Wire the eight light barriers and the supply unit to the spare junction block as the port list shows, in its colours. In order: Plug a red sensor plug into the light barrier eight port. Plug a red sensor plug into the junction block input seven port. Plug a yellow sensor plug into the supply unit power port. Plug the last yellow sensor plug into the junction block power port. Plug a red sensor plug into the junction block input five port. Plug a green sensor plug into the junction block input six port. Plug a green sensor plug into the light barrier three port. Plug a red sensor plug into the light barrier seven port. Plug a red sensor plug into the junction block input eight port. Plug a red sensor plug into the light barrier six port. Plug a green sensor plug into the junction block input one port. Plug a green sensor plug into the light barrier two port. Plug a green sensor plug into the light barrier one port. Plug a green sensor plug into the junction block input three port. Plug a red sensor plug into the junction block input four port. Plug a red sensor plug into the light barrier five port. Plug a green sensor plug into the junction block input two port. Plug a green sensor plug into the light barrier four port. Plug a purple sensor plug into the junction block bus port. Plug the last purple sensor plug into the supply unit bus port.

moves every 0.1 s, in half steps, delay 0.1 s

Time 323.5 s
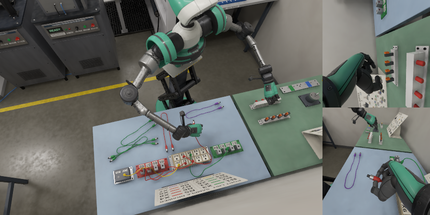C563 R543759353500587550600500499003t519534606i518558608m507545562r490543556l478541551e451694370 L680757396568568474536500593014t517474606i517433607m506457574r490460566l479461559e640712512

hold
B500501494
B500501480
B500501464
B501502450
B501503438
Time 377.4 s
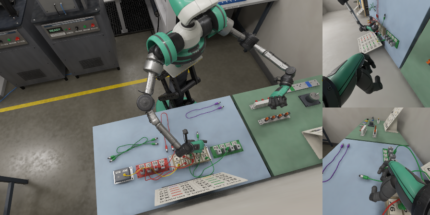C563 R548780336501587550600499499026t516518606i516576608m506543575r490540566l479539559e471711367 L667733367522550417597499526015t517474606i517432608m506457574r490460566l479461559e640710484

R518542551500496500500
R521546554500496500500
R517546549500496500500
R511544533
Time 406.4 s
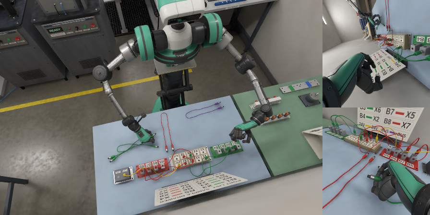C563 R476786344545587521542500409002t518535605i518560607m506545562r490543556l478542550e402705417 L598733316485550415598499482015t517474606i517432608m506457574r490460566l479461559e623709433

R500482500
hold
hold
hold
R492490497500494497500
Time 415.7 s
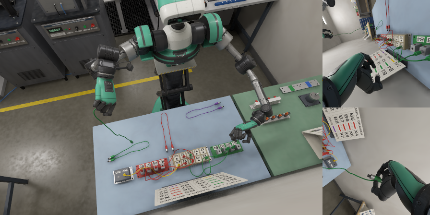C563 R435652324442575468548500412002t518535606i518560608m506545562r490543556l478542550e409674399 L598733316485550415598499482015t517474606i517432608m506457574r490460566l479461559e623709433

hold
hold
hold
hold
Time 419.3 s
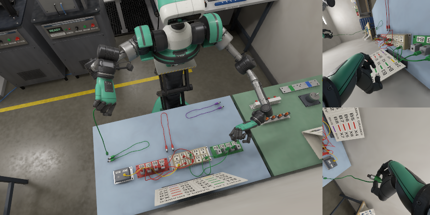C563 R435652324442575468548500412002t518535606i518559607m506545562r490543556l478542550e409674399 L598733316485550415598499482015t517474606i517432608m506457574r490460566l479461559e623709433

hold
hold
hold
hold
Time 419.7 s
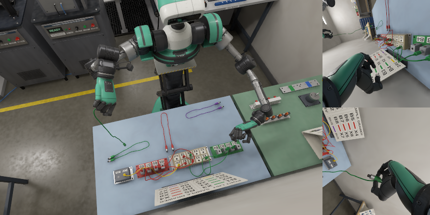C563 R435652324442575468548500412002t518535606i518559607m506545562r490543556l478542550e409674399 L598733316485550415598499482015t517474606i517432608m506457574r490460566l479461559e623709433

hold
hold
hold
hold
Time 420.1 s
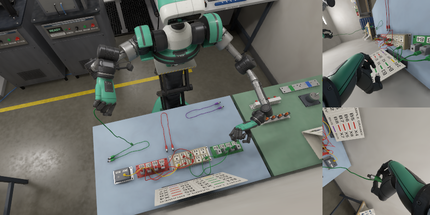C563 R435652324442575468548500412002t518535606i518559607m506545562r490543556l478542550e409674399 L598733316485550415598499482015t517474606i517432608m506457574r490460566l479461559e623709433

hold
hold
B499504503
B497511509
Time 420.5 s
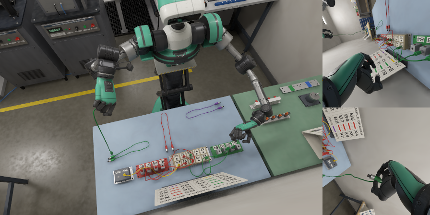C563 R435652324442575468548500412002t518535606i518559607m506545562r490543556l478542550e410674399 L598733316485550415598499482015t517474606i517432608m506457574r490460566l479461559e623709433

B495519516
B494526523
Rt500506497i501496499 B492534529
B490540534
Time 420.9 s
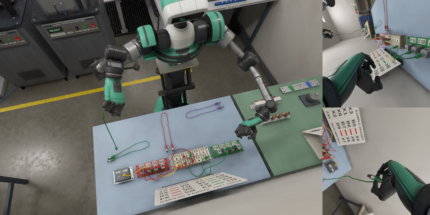C563 R450652324444575465552500415002t518535606i518559607m506545562r490543556l478542550e423674398 L613733324490551414599499488015t517474606i517432608m506457574r490460566l479461559e635709445

B488545538
R501498504499500501500 B487549542
R501498504 B486552545
B485554546
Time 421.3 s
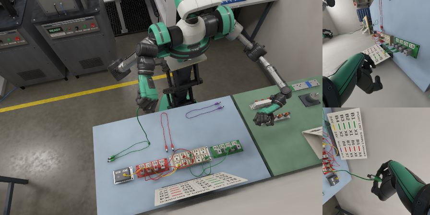C563 R484652327447574459562500421002t518535606i519560608m506545562r490543556l478542550e449674398 L646733346500551414600499499015t517474606i517432608m506457574r490460566l479461559e654709469

B485554546
B485553546
B486551544
B487548541
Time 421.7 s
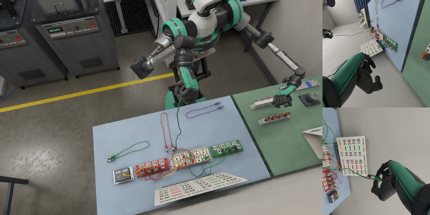C563 R523652337453574452572500430002t518535606i519560608m506545562r490543556l478542550e478674401 L681733376511550414599499512015t517474606i517432608m506457574r490460566l479461559e672709499

B489544537
B490538533
B492532527
B494524521
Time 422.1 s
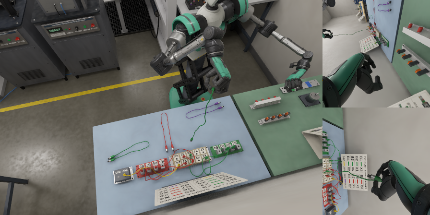C563 R552651347458574447578500438002t518535606i519560608m506545562r490543556l478542550e499674406 L705733403519550416597500522015t517474606i517432608m506457574r490460566l479461559e682709522

B496517514
R492502494 B498508507
hold
hold
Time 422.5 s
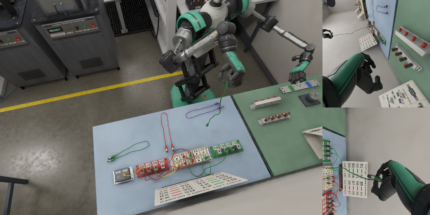C563 R561651352460574446580500441002t518535606i519560608m506545562r490543556l478542550e505674408 L712733413522550416597500526015t517474606i517432608m506457574r490460566l479461559e685709528

hold
hold
hold
hold
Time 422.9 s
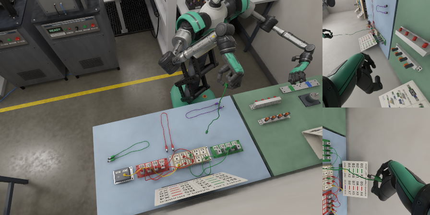C563 R560652351460574446580500441002t518535606i519560608m506545562r490543556l478542550e505674408 L712733412523550417597499526015t517474606i517432608m506457574r490460566l479461559e685709528

hold
hold
hold
hold
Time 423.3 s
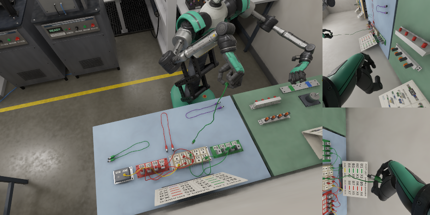C563 R560652351460574446580500441002t518535606i519560608m506545562r490543556l478542550e505674408 L712733412523550417597499526015t517474606i517432608m506457574r490460566l479461559e685709528

hold
hold
hold
hold
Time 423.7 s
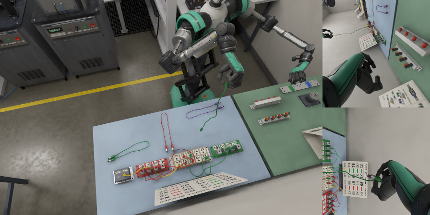C563 R560651351460574446580500441002t518535606i519560608m506545562r490543556l478542550e505674408 L712733412523550417597499526015t517474606i517432608m506457574r490460566l479461559e685709528

hold
hold
hold
hold
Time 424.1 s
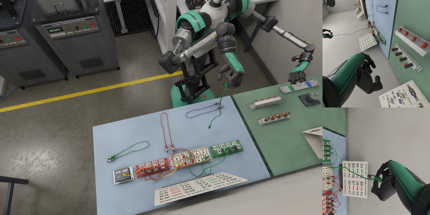C563 R560652351460574446580500441002t518535606i519560608m506545562r490543556l478542550e505674408 L712733412523550417597499526015t517474606i517432608m506457574r490460566l479461559e685709528

hold
hold
hold
R500500503 L499500499
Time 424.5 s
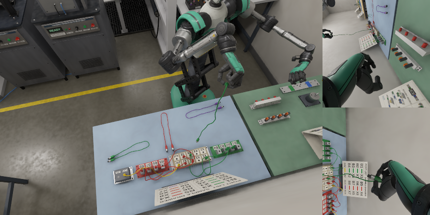C563 R560652351460574446580500441002t518535606i519560608m506545562r490543556l478542550e505674408 L712733412523550417597499526015t517474606i517432608m506457574r490460566l479461559e685709528

R500504508 L489500491500498500500
R499512517499498501500 L476502479
R501522531 L453506462499494501500
R502534547497496503500 L432508442499490501500
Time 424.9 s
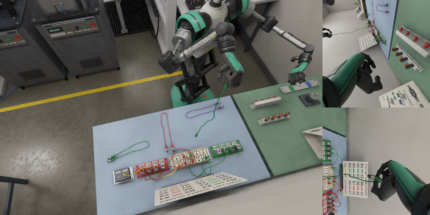C563 R561653353460574445581500441002t518535606i519560608m506545562r490543556l478542550e502675409 L709733409524550417596499527015t517474606i517432608m506457574r490460566l479461559e684711527

R501546555497494503500t501507497i500495497 L413510427500488500500
R501556558496494504500t502508496i501493497 L404508417499488499500e483504457
R506570546496494504500t501509495i501492496 L397508412497488500500e480500448
R511584528496494504500t502510494i502491495 L397510412497486500500
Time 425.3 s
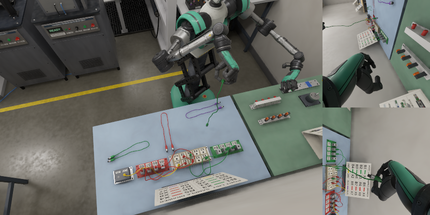C563 R561663364461571441583500444002t518536606i518560608m506545562r490543556l478542550e491677415 L691736393530550419594500535015t517474606i517432608m506457574r490460566l479461559e680712518

R524600500496492504500t501511494i502490494 L399512414500486500500
R538608479496492504500t501512494i502489494 L400510415500486500500
R553608460494492503500 L408510421499488499500
R564604451493490504500 L420508429499490499500
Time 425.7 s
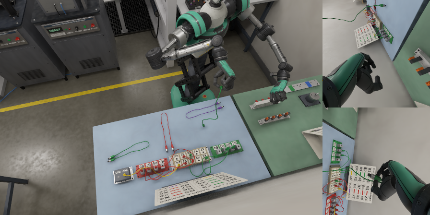C563 R567684363462567437586500449001t519536605i518560607m506545562r490543556l478542550e487680418 L671738376538551422590500544015t517474606i517432608m506457574r490460566l479461559e672711504

R571598444493490504500 L443506449500492500500
R575594443493490504500 L464502468
R578592443491490502500e558544469 L484502488
R580592445490490504500
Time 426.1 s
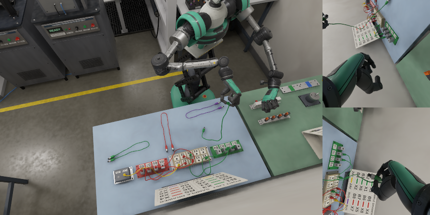C563 R581705352464563431589501454001t519536605i518560607m506545562r490543556l478542550e497689412 L660740366541551424588500548015t517474606i517432608m506457574r490460566l479461559e666710496

R579590448490490504500
R579594451490490504500
R579596453491492502500
R577602458491492502500
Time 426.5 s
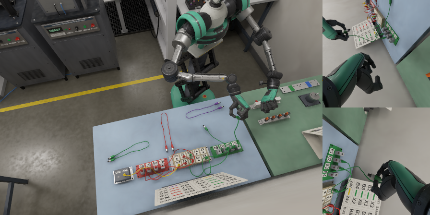C563 R598724341467558426592501460001t519536605i518560607m506545562r490543556l478542550e512700408 L660740366541550424588500548015t517474606i517432608m506457574r490460566l479461559e666711496

R572604460489490502500
R564608461489490502500e565544504
R550614460491490502500e563540508
R538616458491490502500e560542513
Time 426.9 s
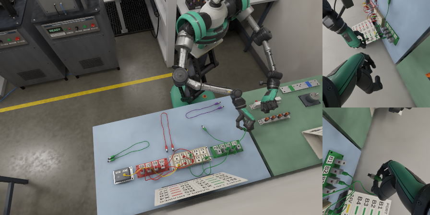C563 R612746333470553420594500465001t519536605i518560607m506545562r490543556l478542550e526709408 L660740366541551424588500548015t517474606i517432608m506457574r490460566l479461559e666710496

R525612462491490502500e553542517
R516598467491492502500e549536518 L500500500
R508570476493494501500
R505544485
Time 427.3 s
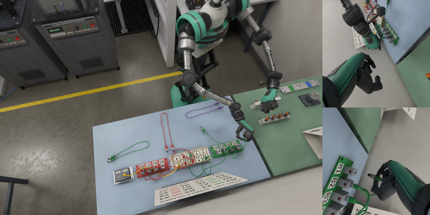C563 R617767326474548416596501471001t519536605i518560607m506545562r490543556l478542550e536717412 L660740366541551424588500548015t517474606i517432608m506457574r490460566l479461559e666710496

R500520492497498500500
Rt500508496i502492496
Rt500504498i501495498
R500498500
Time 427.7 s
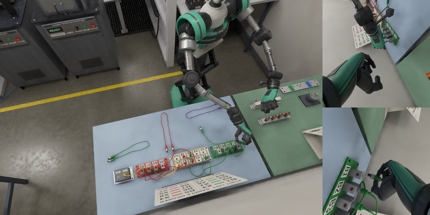C563 R617771324475547415596500472001t518536605i519560607m506545562r490543556l478542550e538718412 L660740366541550424588500548015t517474606i517432608m506457574r490460566l479461559e666710496

hold
Rt500505498
R499500499
R495504488499500496500
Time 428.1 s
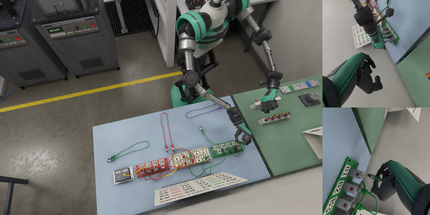C563 R617771324475547415596500472002t518535605i518560607m506545562r490543556l478542550e538718412 L660740366541551424588500548015t517474606i517432608m506457574r490460566l479461559e666710496

R491508478498500489500
R491512478495500486500
R492510485496500487500
R495508494t500506497
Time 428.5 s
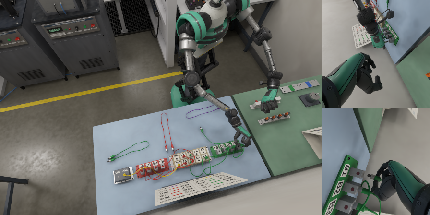C563 R616773320479547414596493472002t518535606i518560607m506545562r490543556l478542550e539720414 L660740366541551424588500548015t517474606i517432608m506457574r490460566l479461559e666710496

R497500497497500497500t500505498
hold
hold
hold
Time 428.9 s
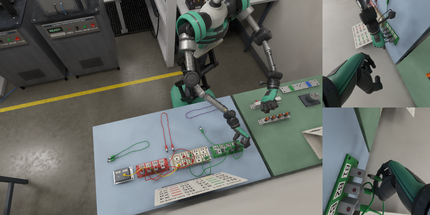C563 R615774320480546414596490472002t518535606i518560607m506545562r490543556l478542550e539720414 L660740366541550424588500548015t517474606i517432608m506457574r490460566l479461559e666710496

hold
hold
hold
hold
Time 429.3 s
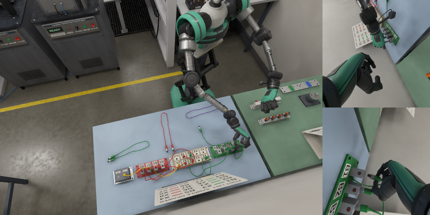C563 R615774320480546414596490472002t518535606i518560607m506545562r490543556l478542550e539720414 L660740366541550424588500548015t517474606i517432608m506457574r490460566l479461559e666710496

hold
hold
hold
hold
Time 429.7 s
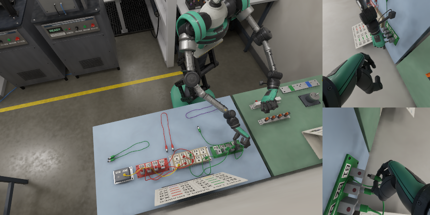C563 R615774320480546414596490472002t518535606i518560607m506545562r490543556l478542550e539720414 L660740366541550424588500548015t517474606i517432608m506457574r490460566l479461559e666710496

R499502501500500497500
R497506500500500494500
R497508500499500493500
R499506501497500494500
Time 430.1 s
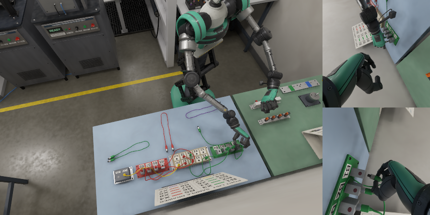C563 R615775320481547414595488472002t518535606i518560607m506545562r490543556l478542550e539721415 L660740366541550424588500548015t517474606i517432608m506457574r490460566l479461559e666710496

R499506501
R499506499499500499500
R499508499
R500508500
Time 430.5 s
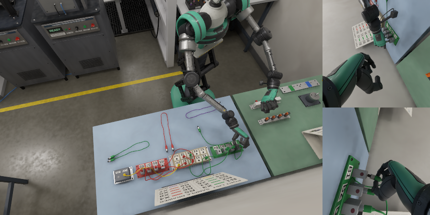C563 R615776320482546413595485472002t518535606i518560607m506545562r490543556l478542550e539722416 L660740366541550424588500548015t517474606i517432608m506457574r490460566l479461559e666710496

R500504503
R501502507t501507497i501493497
R501502510t501508496i501492496
R502502511t502509496i502491496
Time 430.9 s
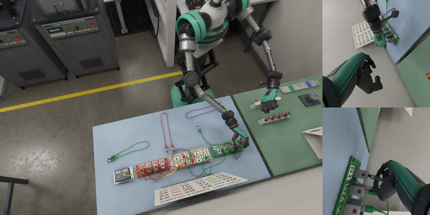C563 R615776320482546413595485472002t517536605i518560607m506545562r490543556l478542550e539723416 L660740366541550424588500548015t517474606i517432608m506457574r490460566l479461559e666710496

R502502511t502510495i502490494
R504502510t501511495i502488494
R504506507t501512494
R503510506t502512494
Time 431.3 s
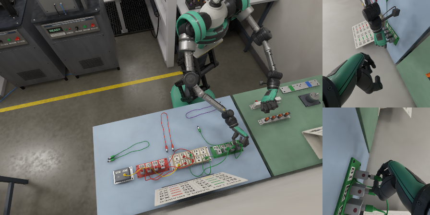C563 R615776322482546413595485472001t517536605i518560607m506545562r490543556l478542550e538723416 L660740366541550424588500548015t517474606i517432608m506457574r490460566l479461559e666710496

hold
hold
hold
hold
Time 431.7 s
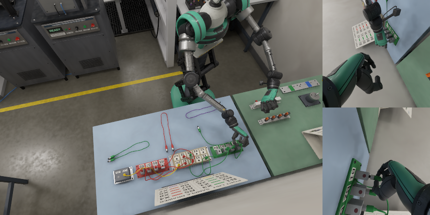C563 R615777322482546413595485472001t517537605i518560608m506545562r490543556l478542550e538723416 L660740366541550424588500548015t517474606i517432608m506457574r490460566l479461559e666710496

R501514504t503517490i504482489l500500501
R500522506t504519488i505480487
R498530507t504519488
R497538505
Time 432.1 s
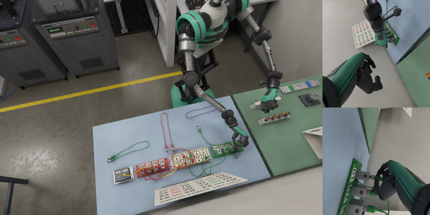C563 R615778322482546413595484472000t516538605i518560608m506545562r490543556l478542551e539724417 L660739367541550424588500548015t517474606i517432608m506457574r490460566l479461559e666710496

R500534506l501500500
R498526507
R500514506 L502502496500498500500
R500504506
